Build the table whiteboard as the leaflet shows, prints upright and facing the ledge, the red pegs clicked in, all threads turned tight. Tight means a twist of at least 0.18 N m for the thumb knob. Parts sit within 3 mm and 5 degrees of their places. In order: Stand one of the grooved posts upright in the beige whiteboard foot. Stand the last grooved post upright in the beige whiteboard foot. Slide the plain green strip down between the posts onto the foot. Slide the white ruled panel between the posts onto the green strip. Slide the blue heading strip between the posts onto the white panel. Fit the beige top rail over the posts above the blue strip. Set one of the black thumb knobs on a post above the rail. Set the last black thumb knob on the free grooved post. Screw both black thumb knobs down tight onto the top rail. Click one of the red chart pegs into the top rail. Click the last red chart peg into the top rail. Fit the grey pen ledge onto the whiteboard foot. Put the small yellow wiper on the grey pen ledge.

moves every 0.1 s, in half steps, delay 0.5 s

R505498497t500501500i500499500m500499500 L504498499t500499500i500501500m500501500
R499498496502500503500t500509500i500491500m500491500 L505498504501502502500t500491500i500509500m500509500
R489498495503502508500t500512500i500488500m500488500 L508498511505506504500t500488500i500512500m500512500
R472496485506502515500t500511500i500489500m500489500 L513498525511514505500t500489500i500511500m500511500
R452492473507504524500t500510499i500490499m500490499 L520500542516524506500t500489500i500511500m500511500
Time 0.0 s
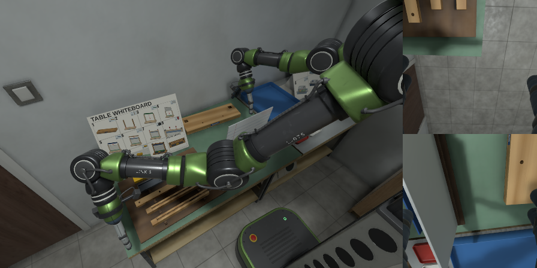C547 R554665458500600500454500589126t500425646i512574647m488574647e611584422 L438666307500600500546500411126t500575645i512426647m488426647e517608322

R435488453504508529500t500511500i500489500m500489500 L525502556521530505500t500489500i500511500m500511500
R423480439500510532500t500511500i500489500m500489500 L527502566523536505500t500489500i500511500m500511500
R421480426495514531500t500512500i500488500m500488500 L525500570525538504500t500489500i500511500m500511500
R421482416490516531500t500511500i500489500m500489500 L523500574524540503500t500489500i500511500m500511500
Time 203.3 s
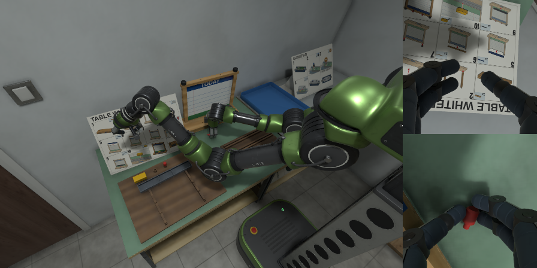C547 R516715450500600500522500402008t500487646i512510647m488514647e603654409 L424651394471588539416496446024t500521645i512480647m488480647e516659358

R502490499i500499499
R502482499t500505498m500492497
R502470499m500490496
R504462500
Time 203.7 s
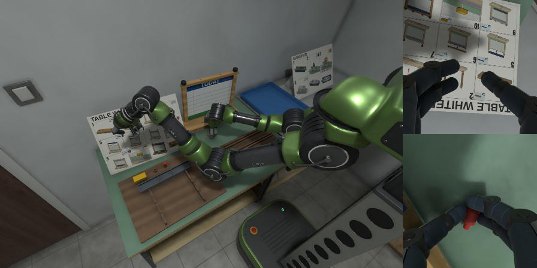C547 R516715450500600500522500402004t500488646i512505646m488515647e603654409 L424651394471588539416496446024t500521645i512480647m488480647e516659358

R504456500
R504456500
R502460499
R502468499
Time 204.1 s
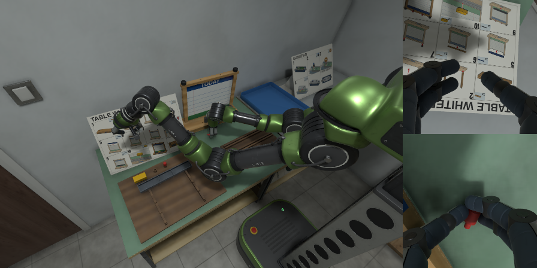C547 R516714450500600500522500402002t500490645i512504645m488516648e603654409 L424651394471588539416496446024t500521645i512480647m488480647e516659358

R502480499
hold
hold
hold
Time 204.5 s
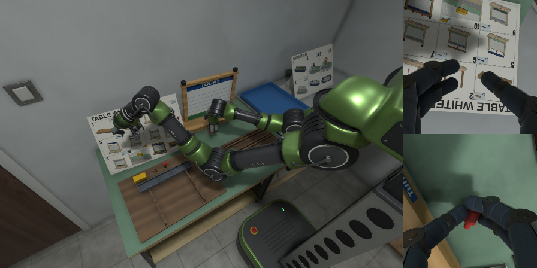C547 R516708450500600500522500402003t500490645i512504645m488515647e604654409 L424651394471588539416496446024t500521645i512480647m488480647e516659358

R505496497498504504500
R506494494496510512500
R505492490490518522500
R506490487485524530500
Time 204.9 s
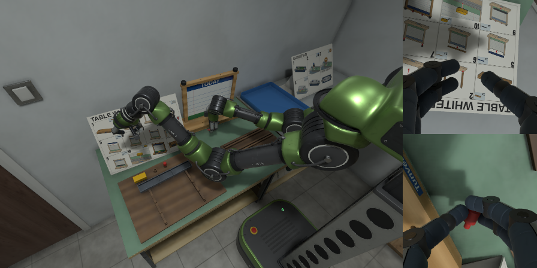C547 R516704450500600500522500402003t500490645i512504645m488515647e603654409 L424651394471588539416496446024t500521645i512480647m488480647e516659358

R507488484481530535500
R510486485479532539500
R512482486476534538500
R513480487476534538500
R514476489474536534500
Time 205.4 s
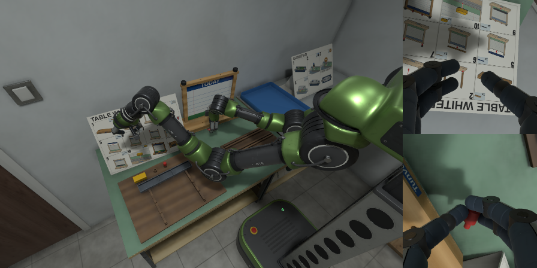C547 R516704449495600498517499402003t500490645i512504645m488515647e605656409 L424651394471588539416496446024t500521645i512480647m488480647e516659358

R515476491474536534500
R515472493473536533500
R517472497473536533500
R516470500470536532500
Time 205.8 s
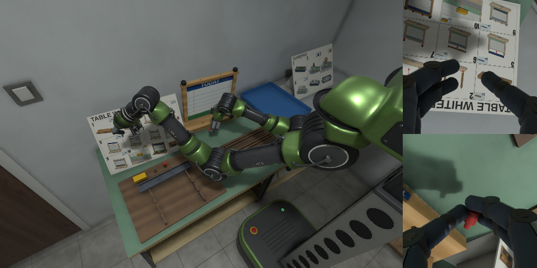C547 R516702446473596490501490401003t500490645i512504645m488515647e613664409 L424651394471588539416496446024t500521645i512480647m488480647e516659358

R516470504469536530500
R516468507469536530500
R515466510469536530500
R517466513468536529500
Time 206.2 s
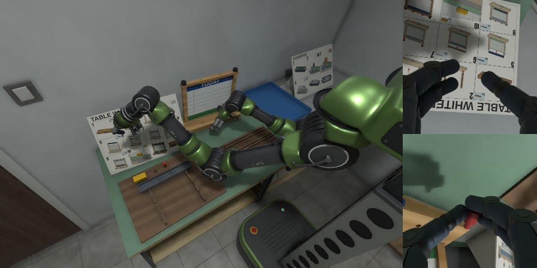C547 R518698445451586484484473405003t500490645i512504645m488515647e620670409 L424651394471588539416496446024t500521645i512480647m488480647e516659358

R519464516468536529500
R520464518470536528500
R521460520470536528500
R522460521468536529500
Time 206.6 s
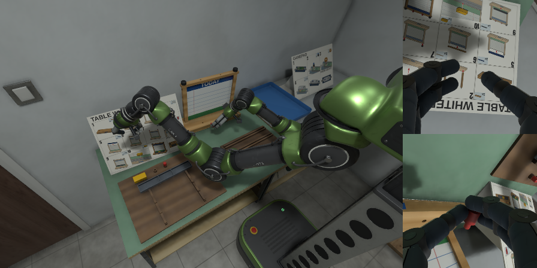C547 R519692445433573483472454416003t500490645i512504645m488515647e627674409 L424651394471588539416496446024t500521645i512480647m488480647e516659358

R525458525468536529500
R528458527468536529500
R529454529468536529500
R530454531467534530500
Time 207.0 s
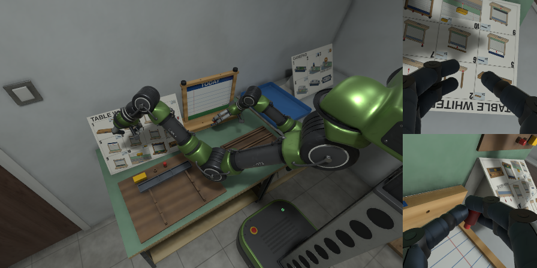C547 R522686448419557487465435433003t500490645i512504645m488515647e633677409 L424651394471588539416496446024t500521645i512480647m488480647e516659358

R531452532467534530500
R535450535467534530500
R537450538468534529500
R539448542469534530500
